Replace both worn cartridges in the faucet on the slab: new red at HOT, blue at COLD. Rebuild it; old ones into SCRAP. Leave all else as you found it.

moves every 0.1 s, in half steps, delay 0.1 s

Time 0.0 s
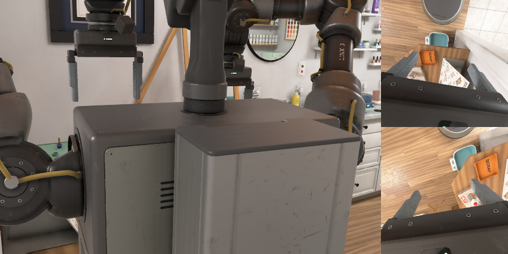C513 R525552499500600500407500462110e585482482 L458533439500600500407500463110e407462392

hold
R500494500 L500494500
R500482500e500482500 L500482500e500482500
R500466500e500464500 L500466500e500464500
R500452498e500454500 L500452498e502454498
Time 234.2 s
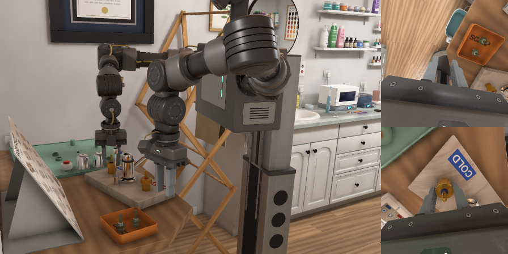C513 R431621584500600500599500515036e422527639 L486599477500600500430500572028e528504441

R500500500500538500500
R500500500500530500500e498494500
R500500500500498500500e502500498
hold
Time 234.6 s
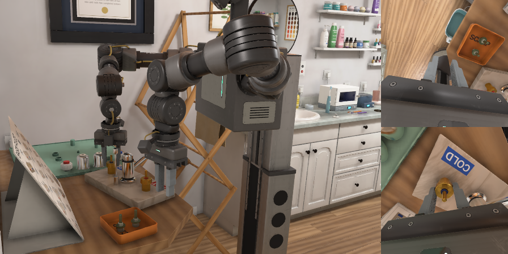C513 R431621584500600500600500500036e422528639 L486599477500600500430500572028e528504441

hold
hold
hold
R500500500500498500518
hold
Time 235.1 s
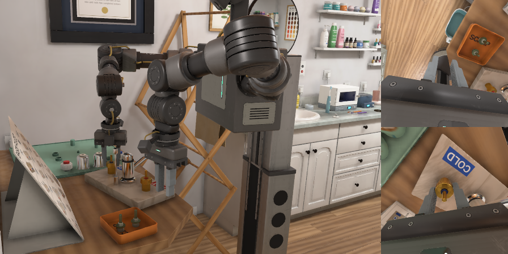C513 R431621584500600500600500502036e421528639 L486599477500600500430500572028e528504441

hold
hold
R500500502500498500500
R500500500500472500500e501478494
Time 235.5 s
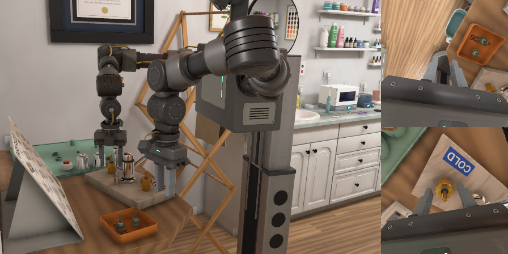C513 R431621584500600500600500503054e421528639 L486599477500600500430500572028e528504441

R500500500500436500500e504464485
R500498500500414500500
R500498502500408500500
R500500502500406500500
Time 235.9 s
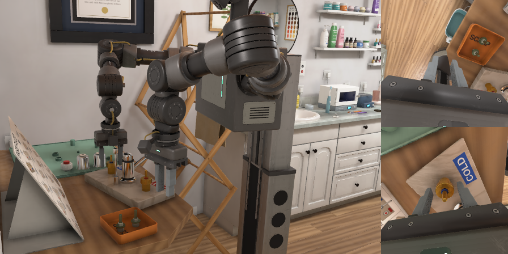C513 R431621584500600500584500555054e422523637 L486599477500600500430500572028e528504441

R500500500500406500500
R500500500500408500500
R500498500500410500500
R500478500500424500500
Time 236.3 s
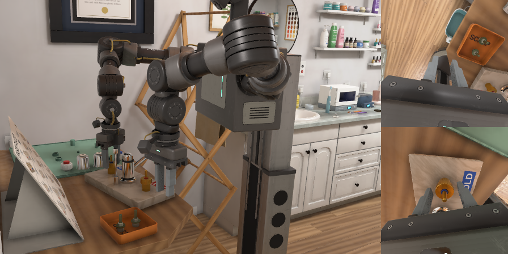C513 R431621584500600500531500595054e422520636 L486599477500600500430500572028e528504441

R500452500500446500500
R491434508500458500500
R481432517500462500504
R459452533500462500500
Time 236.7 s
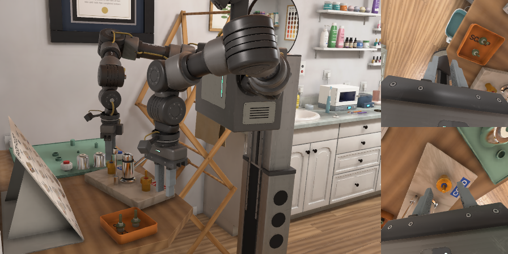C513 R430610585500600500499500600054e423513637 L486599477500600500430500572028e528504441

R441484548500464500504
R429508559500464500500
R427518559500462500504
R427520559500462500500e499504543
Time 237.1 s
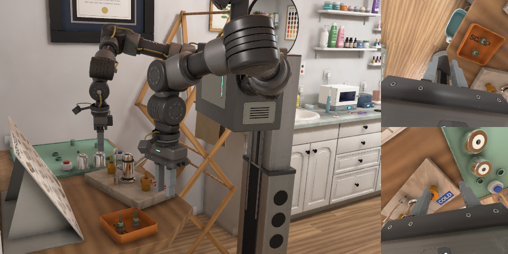C513 R416608597500600500469500595066e423509650 L486599477500600500430500572028e528504441

R430520556500462500500e500504535
R434522552500462500500
R439528549500462500500e496526527
R452534539500462502500e495532521
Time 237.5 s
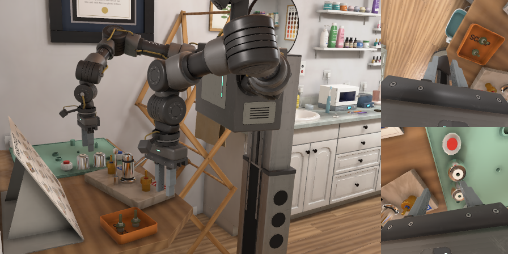C513 R402613608500600500444500583066e423512656 L486599477500600500430500572028e528504441

R470538525500462502500e496530511
R484528513500474500500
hold
R500500500500498502500
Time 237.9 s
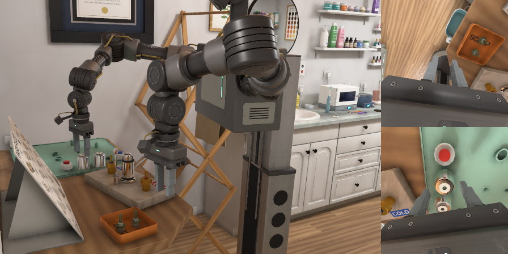C513 R397619611500600500430500571066e422516657 L486599477500600500430500572028e528504441

hold
hold
R500514502e497520507
R500530502e495538509
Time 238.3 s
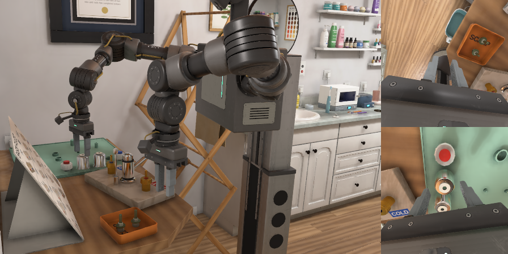C513 R397619611499600500429499571066e422516657 L486599477500600500430500572028e528504441

R502536502500500498500
R502530500
R502522500
R502516500
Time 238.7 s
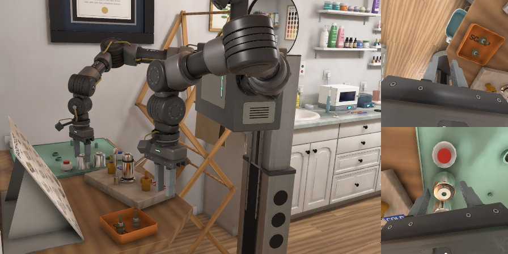C513 R397626612500600500430500571066e421522658 L485599477500600500430500572028e528504441

R500508500
hold
hold
R500500500498500500471
hold
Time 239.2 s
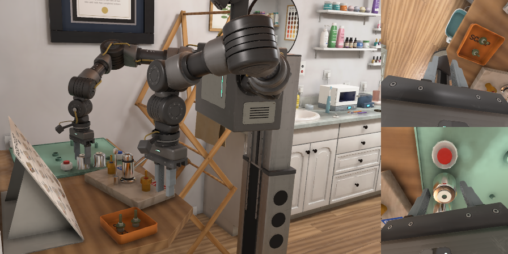C513 R398627612500600500429500571066e421524657 L486599477500600500430500572028e528504441

R502500502500500500500
hold
hold
R500500500
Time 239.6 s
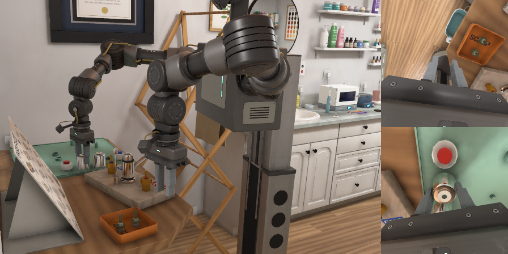C513 R398627612500600499429501571047e421524658 L486599477500600500430500572028e528504441

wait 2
R500482500
R500462500
R502444500
R508434497
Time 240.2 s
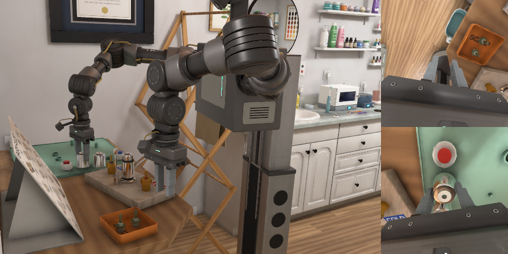C513 R397624612500600500429500571047e421522659 L485599477500600500430500572028e528504441

R524430484
R541432469
R561442453
R574452443e507460466
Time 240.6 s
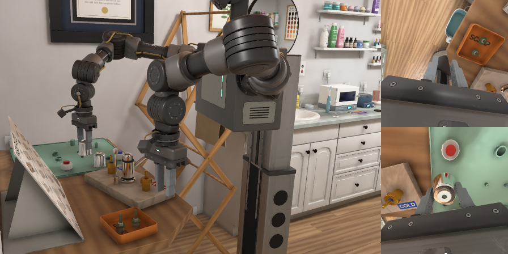C513 R404608607500600499429500571047e423511659 L486599477500600500430500572028e528504441

R579460440
R581462440
R581464440
R581466440
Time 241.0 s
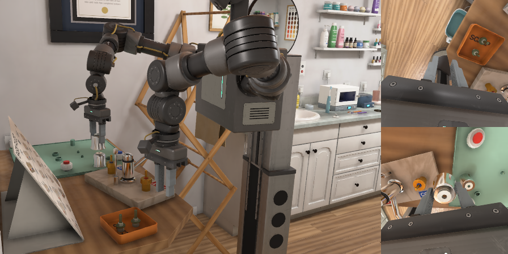C513 R418601596500600500429500571047e424506652 L486599477500600500430500572028e528504441

R583468439
R583470439500502500500
R583474437
R583482437
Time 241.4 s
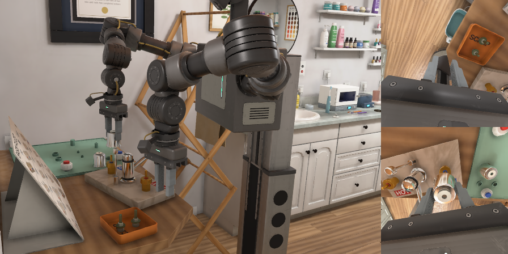C513 R436594584500600500430500571047e426501639 L486599477500600500430500572028e528504441

R582490432e524490413
R577496426e528494410
R568498420e533498407
R561502415e537504409
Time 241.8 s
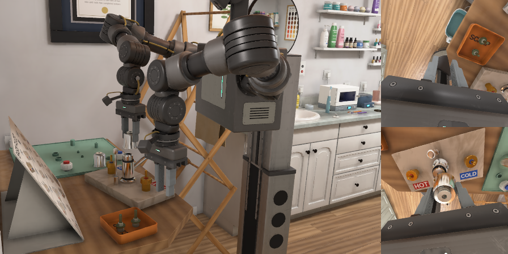C513 R454592567500600500430500572047e433499616 L486599477500600500430500572028e528504441

R551508418e537510417
R545516430e534516427
R532526448e525522445
R519536466e516528461
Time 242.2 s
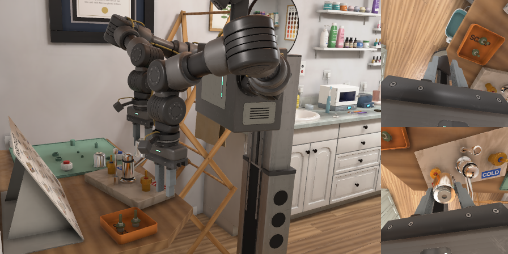C513 R465594551500600500430500571047e440502601 L486599477500600500430500572028e528504441

R508536485e505528479
R503532495e498526490
R500518500e498510498
Re500502500
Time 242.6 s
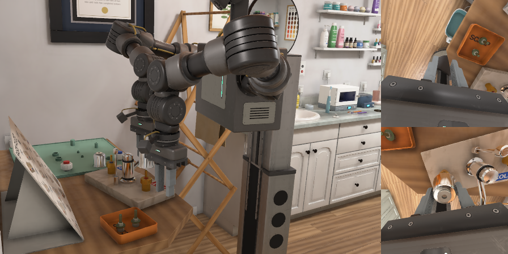C513 R467601548500600500430500571047e441507597 L486599477500600500430500572028e528504441

hold
hold
R500518502
R500538502
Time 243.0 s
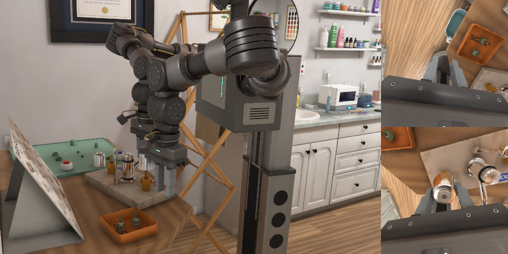C513 R467602548500600499430500571047e441508597 L486599477500600500430500572028e528504441

R500550500
R500550500
R500548500
R500542500
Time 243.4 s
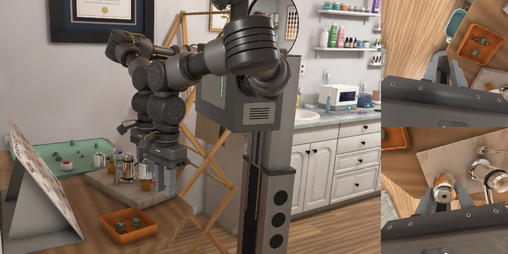C513 R467612548500600500430500572047e440516595 L486599477500600500430500572028e528504441

R500536502
R500528502
R500522500
R500516500
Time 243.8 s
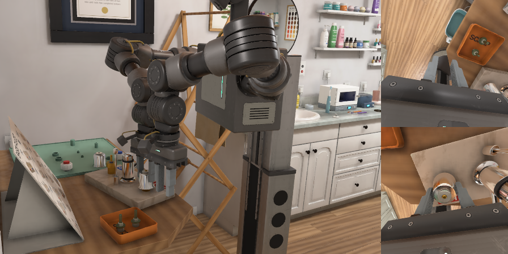C513 R467619548500600500430500571047e440521595 L486599477500600500430500572028e528504441

hold
hold
R500498500
hold
R500500500500500500519
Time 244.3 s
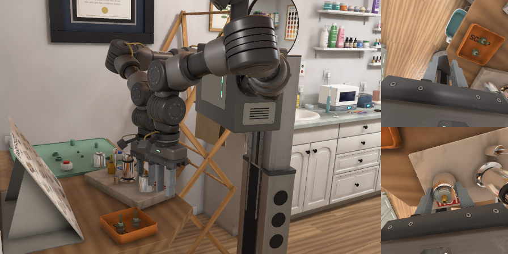C513 R467621548500600500430500572047e440522594 L486599477500600500430500572028e528504441

hold
hold
hold
R500494500
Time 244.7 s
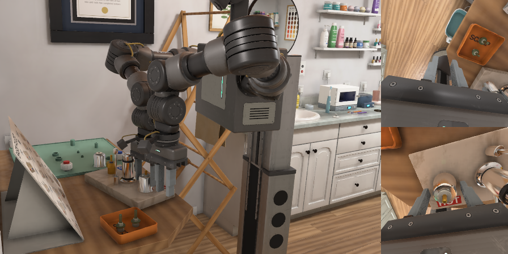C513 R467621548500600500430500572066e440522594 L486599477500600500430500572028e528504441

R500470500
R500444502
R499422504
R494414513e496432525
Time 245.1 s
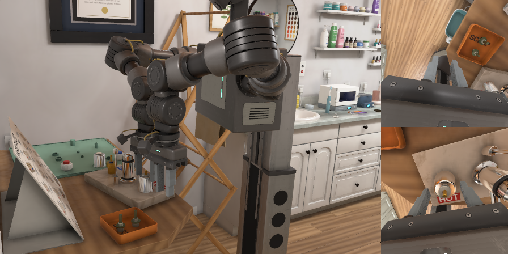C513 R467613548500600499430500572066e440515596 L486599477500600500430500572028e528504441

R478424540e482436550
R461444567e468450574
R446470588e459470592
R441490595
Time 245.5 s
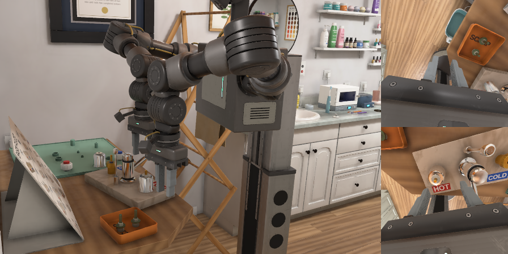C513 R462600555499600499430500572066e436505605 L486599477500600500430500572028e528504441

R437498596
R436500592
R434506588
R431512587
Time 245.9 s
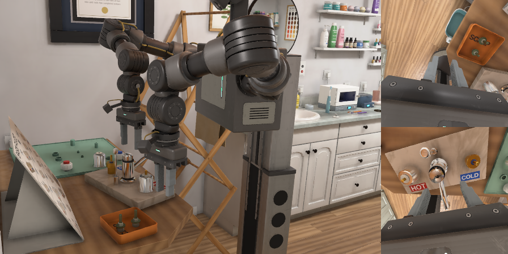C513 R447598577500600499430501571066e426504632 L486599477500600500430500572028e528504441

R431520585e483510594
R429526585e489514589
R431532585e492520586
R433534584
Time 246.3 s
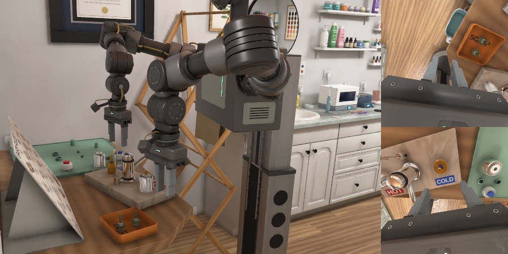C513 R433603595500600499430500571066e423507652 L486599477500600500430500572028e528504441

R435534582
R436534578
R443536568
R453538559
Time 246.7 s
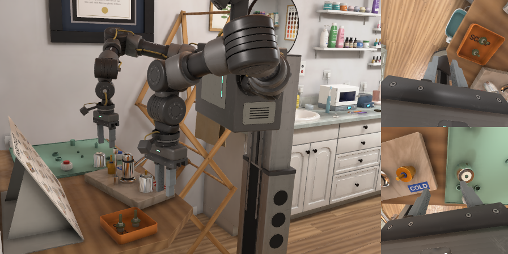C513 R419610612500600499430501572066e424513667 L486599477500600500430500572028e528504441

R468538540
R480538524
R492524512
R496508503
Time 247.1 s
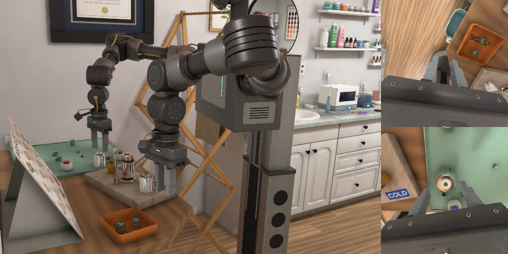C513 R413619620500600500430500572066e424518671 L486599477500600500430500572028e528504441

hold
hold
hold
hold
R500514500
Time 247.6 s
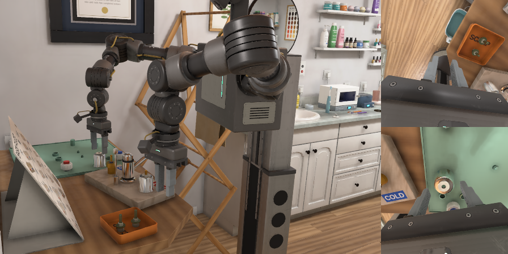C513 R413619620500600500430500572066e424518671 L486599477500600500430500572028e528504441

R500530500e496514490
R500534500
R500528500
R502524500
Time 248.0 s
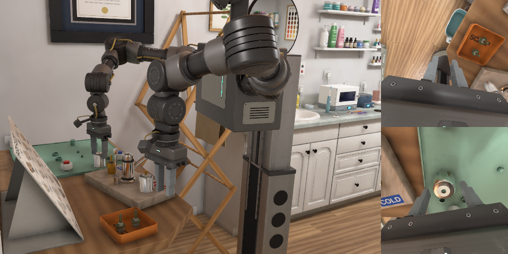C513 R412624620500600500430500572066e423521670 L486599477500600500430500572028e528504441

R500518500
hold
R500502500
hold
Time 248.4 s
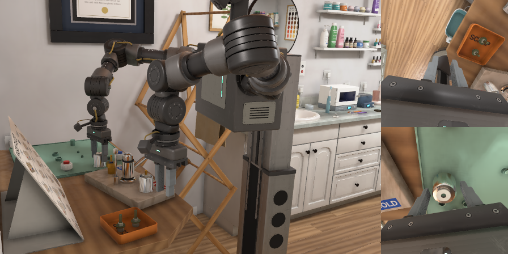C513 R412627620500600500430500572066e423523669 L486599477500600500430500572028e528504441

R502500500502500500471
hold
R500500500500500500500
hold
hold
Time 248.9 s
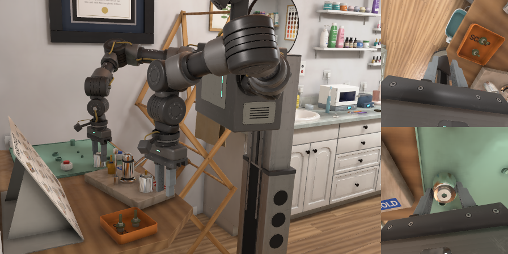C513 R413627619500600500430500572048e423523669 L486599477500600500430500572028e528504441

hold
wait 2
R500484500
R500466498
R505450491
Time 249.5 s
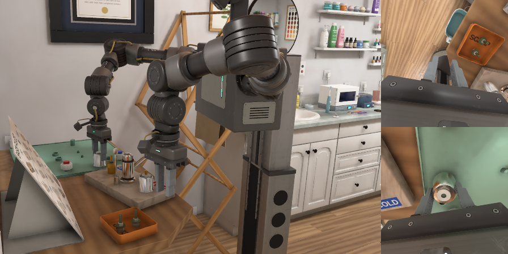C513 R412625619500600500430500572047e423523669 L485599477500600500430500572028e528504441

R511446482
R520444464
R528446447
R533446434
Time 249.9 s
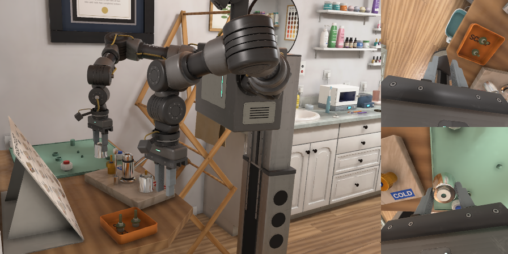C513 R416613613500600500430500572047e423514666 L486599477500600500430500572028e528504441

R540450426e500464437
R540450424e503462431
R540454426e505466432
R535460431e506472440
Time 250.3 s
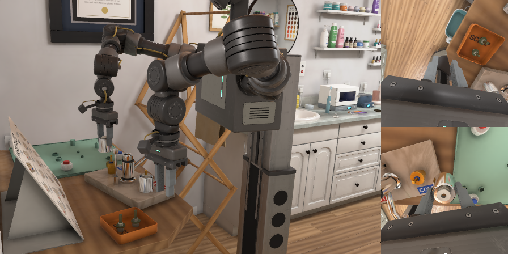C513 R424603597500600500430500572047e424507652 L486599477500600500430500572028e528504441

R534468437e508478440
R528482449
R522498460
R512514476
